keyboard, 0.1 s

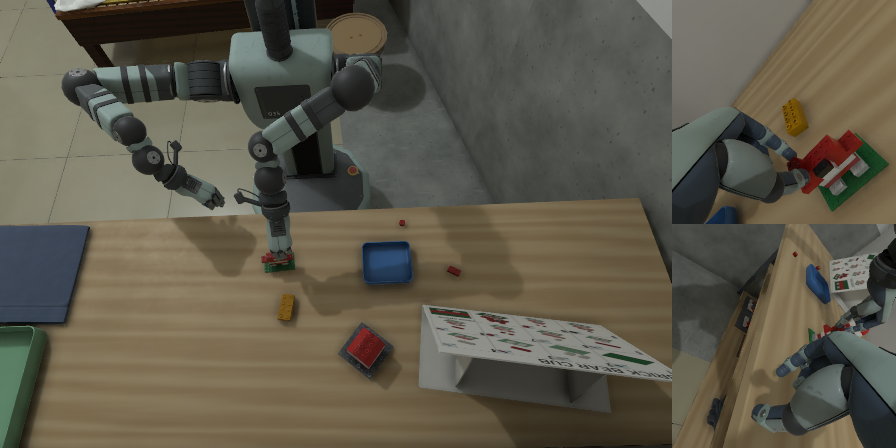R -372 975 526, 4 100 -2, 94 -5 -34, 21, tips 12 15 105, 13 62 105, 5 37 62, -8 34 55. L -179 961 375, 1 100 -5, -13 6 99, 5, tips 13 -27 104, 13 -51 105, 6 -37 56, -8 -35 49. Base. Camera 1037, -4 91 42, 100 4 0

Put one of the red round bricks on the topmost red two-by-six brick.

R> x1 L> f1 x5
